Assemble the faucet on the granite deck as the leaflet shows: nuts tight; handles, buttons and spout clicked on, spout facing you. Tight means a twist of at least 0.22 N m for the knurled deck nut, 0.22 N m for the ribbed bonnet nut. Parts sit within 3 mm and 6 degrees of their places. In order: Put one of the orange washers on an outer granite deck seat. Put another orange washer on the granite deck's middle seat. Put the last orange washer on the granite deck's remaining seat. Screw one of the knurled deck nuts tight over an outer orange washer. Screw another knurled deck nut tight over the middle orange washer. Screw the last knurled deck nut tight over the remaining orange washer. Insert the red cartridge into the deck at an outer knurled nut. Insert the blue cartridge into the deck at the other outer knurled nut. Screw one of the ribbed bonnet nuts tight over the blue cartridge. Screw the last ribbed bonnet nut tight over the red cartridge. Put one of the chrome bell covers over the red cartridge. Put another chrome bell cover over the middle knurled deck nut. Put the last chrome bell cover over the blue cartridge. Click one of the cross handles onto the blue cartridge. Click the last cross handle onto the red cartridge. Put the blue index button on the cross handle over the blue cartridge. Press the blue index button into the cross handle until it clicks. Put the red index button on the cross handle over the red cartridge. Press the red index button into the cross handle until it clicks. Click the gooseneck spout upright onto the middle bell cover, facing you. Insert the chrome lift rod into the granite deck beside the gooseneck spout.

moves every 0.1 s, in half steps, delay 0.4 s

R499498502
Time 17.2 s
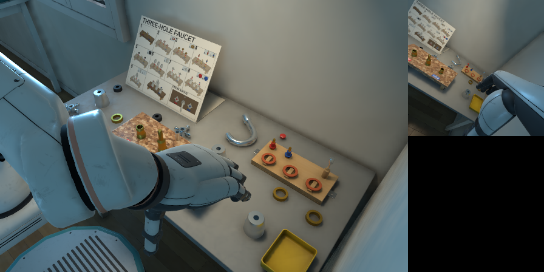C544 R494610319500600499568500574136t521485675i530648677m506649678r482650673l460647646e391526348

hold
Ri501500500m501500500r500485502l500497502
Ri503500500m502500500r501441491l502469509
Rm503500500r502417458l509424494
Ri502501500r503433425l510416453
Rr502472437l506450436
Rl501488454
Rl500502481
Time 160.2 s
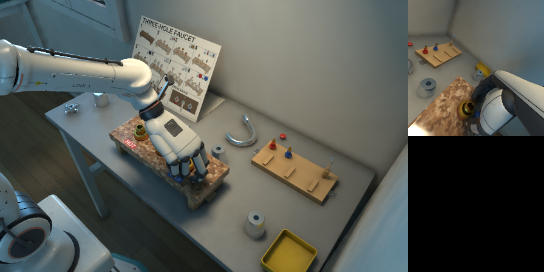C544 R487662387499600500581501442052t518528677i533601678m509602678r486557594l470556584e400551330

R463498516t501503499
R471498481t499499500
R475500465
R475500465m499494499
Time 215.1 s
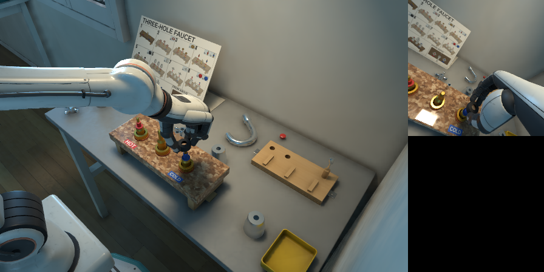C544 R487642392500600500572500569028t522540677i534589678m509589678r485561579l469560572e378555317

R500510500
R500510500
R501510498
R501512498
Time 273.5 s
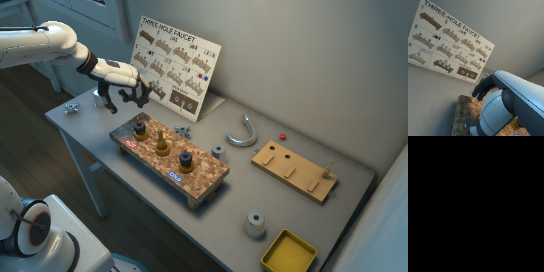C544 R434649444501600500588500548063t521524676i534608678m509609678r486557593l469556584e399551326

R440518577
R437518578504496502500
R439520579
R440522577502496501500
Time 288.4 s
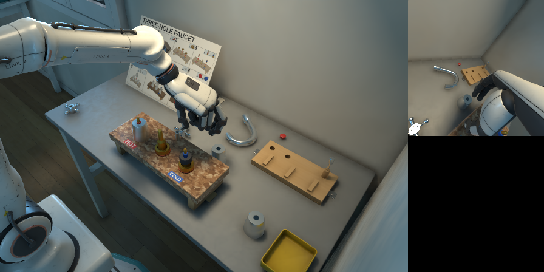C544 R499653420498600500598502480062t521524676i534608678m509608678r486557594l470556585e409553342

R503532499502506496500
R498520499
R498510499
hold
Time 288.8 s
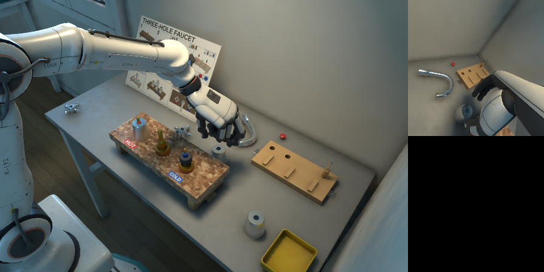C544 R511663418499600500596501471062t521524676i534608678m509608678r486557594l470556585e418556350

R499500497
hold
hold
hold
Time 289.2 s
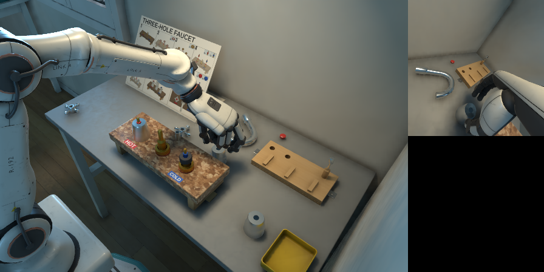C544 R512668418500600500595500468062t521524676i534608678m509608678r486557594l470556585e420557353

hold
hold
R498498499
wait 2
R499498497
R497500496
R497506496
R497510496
R497510496
R499508497
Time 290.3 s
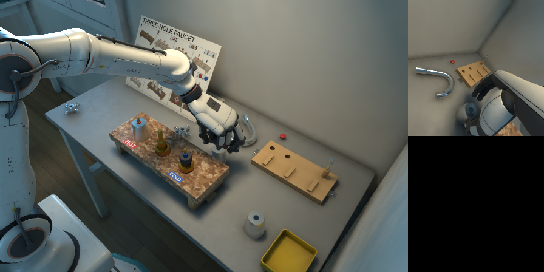C544 R511668418500600500595500468062t521524676i534608678m509608678r486557594l470556585e420557352

R499510497
R499510497
R501510498
R501510498
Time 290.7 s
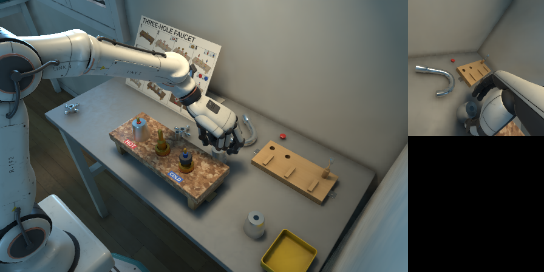C544 R511670418500600500595500468062t521524676i534608678m509608678r486557594l470556585e420557353

R499510497
R498508499
R498508499
R498510499
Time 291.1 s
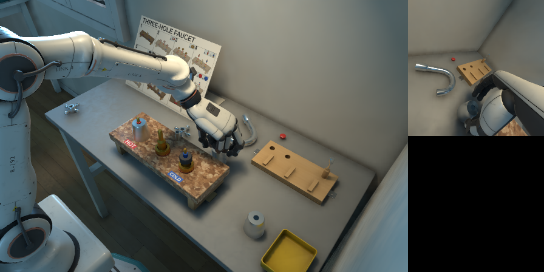C544 R511673418500600500595500468062t521524676i534608678m509608678r486557594l470556585e421558354

R499510497
R501510498
R501508498
R499504497
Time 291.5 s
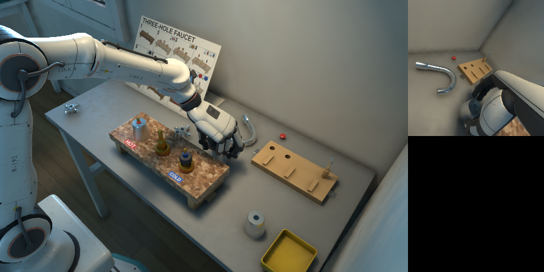C544 R511675418500600500595500468062t521524676i534608678m509608678r486557594l470556585e421558354

hold
hold
hold
R498500499t500505500i500495500m500495500
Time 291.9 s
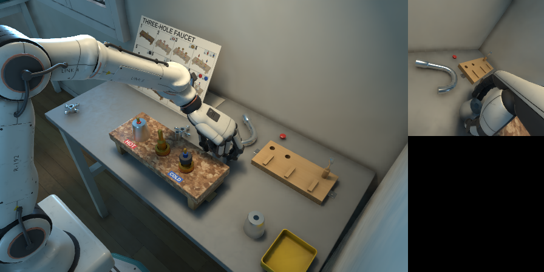C544 R511677418500600500595500468062t521524676i534608678m509608678r486557594l470556585e422559355

hold
Rt500505500i500495500m500495500
Rt500504500i500496500m500495500
Ri500496500m500495500
Rt500504500i500496500m500495500
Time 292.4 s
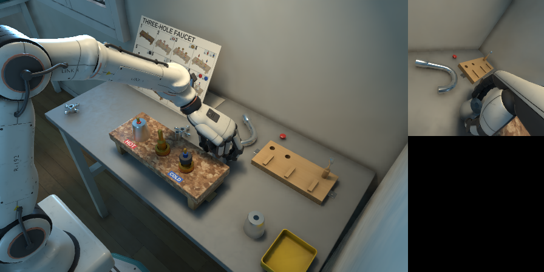C544 R511678418500600500595500468057t521527676i534605678m509605678r486557594l470556585e422559355

Rt500499500i500496500m499500500
Rt500501500i499500500m500499500
Rt500507499i499498500m500496499r499501498l500500498
Rt501514498i499496499m500494498r500500496l501500496
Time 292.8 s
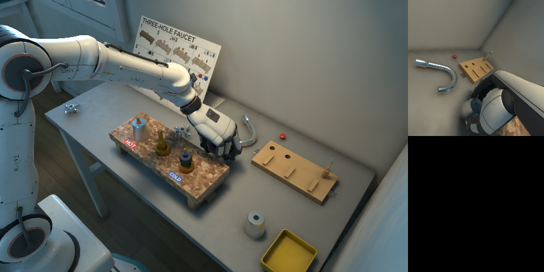C544 R511678418500600500595500468047t521531677i534600678m509600678r486557594l470556585e422559355

Rt501516497i500494499m500493498r500500496l501501496
Rr500500496l501501496
Rt501516497i499492499m500491498r500500496l501501497
Rt501515497i499492498r500501496l501501497
Rr500501496l500501497
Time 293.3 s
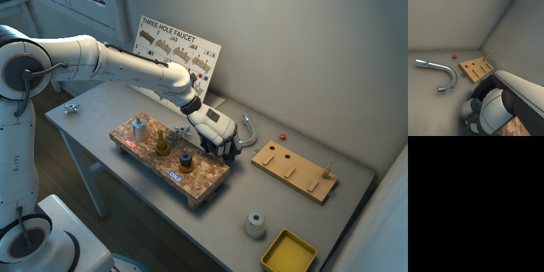C544 R511678418500600500595500468046t521532677i533599678m509599678r486557592l470556582e422559355

hold
Rt501516497r499501496l500501497
R501484498
R501464498i499493499r500501497l500501497
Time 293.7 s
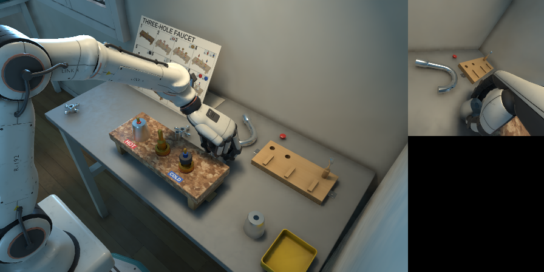C544 R511678418500600500595500468045t522532677i534598678m509599678r486557586l470557578e422559355

R498436499500498500500r500502498
R498410499
R495394497500496500500
R488392497r499502499
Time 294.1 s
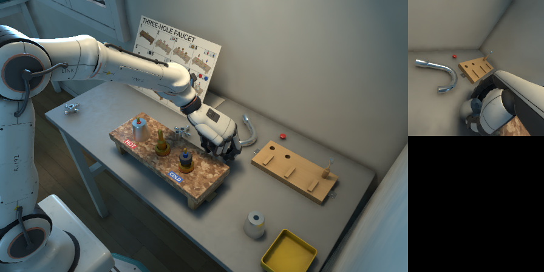C544 R511677418500600500595500468045t522532677i534598678m509598678r486558582l470559574e422558355

R470398494499496502500
R449408491499496502500
R429422485500496500500
R413436482500496500500
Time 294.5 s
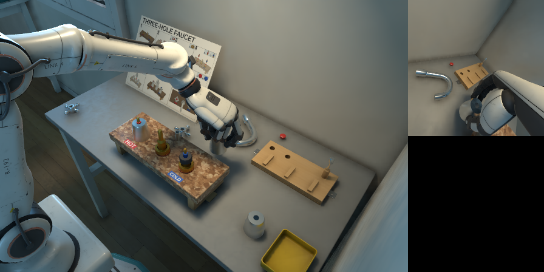C544 R511660418500600500595500470045t522532677i534598678m509599678r486560580l469559572e417555349

R405450480499496502500
R401458480498496504500
R405468480498496504500
R411474481498496504500
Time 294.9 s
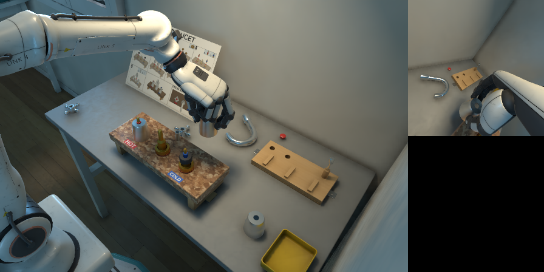C544 R501640416501600501596499472045t522532677i534598678m509598678r485561580l469559572e407552338

R425482485498496504500
R443492490
R468514493
R487538496
